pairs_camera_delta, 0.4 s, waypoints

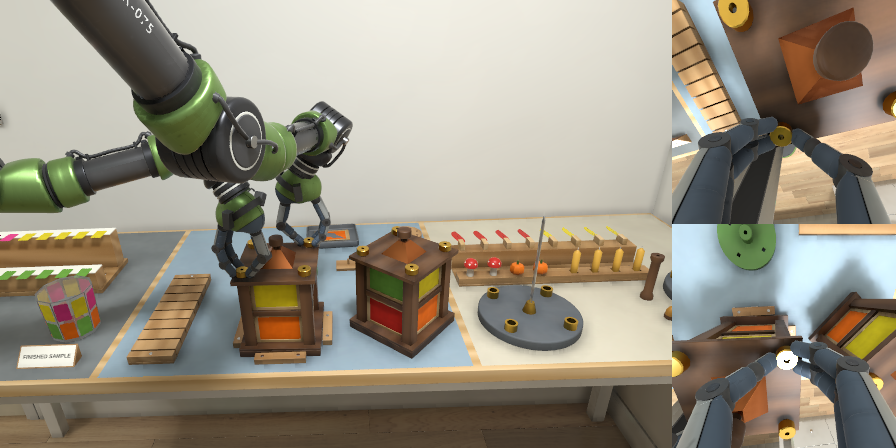R -60 31 973, 12 90 42, 99 -14 0, 13, tips 0 -15 143, 12 15 145, -12 16 146. L -172 83 871, -4 89 45, 91 22 -36, 13, tips 0 15 143, 12 -15 145, -12 -16 146. Base. Camera 624, -4 -91 -42

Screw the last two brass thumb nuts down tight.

R: position x=+2 y=+0 z=+1 rotation rx=+0.9 ry=+14.1 rz=+6.2 grip=-13 thumb thumb_x=+0 thumb_y=+31 thumb_z=-19 index index_x=+0 index_y=-25 index_z=-12 middle middle_x=+0 middle_y=-26 middle_z=-12 | L: position x=-1 y=+0 z=+1 rotation rx=+0.2 ry=+6.3 rz=+3.0 grip=-13 thumb thumb_x=+0 thumb_y=-31 thumb_z=-19 index index_x=+0 index_y=+25 index_z=-12 middle middle_x=+0 middle_y=+26 middle_z=-13 | base forward=+0 left=+0 turn_left=+0.0
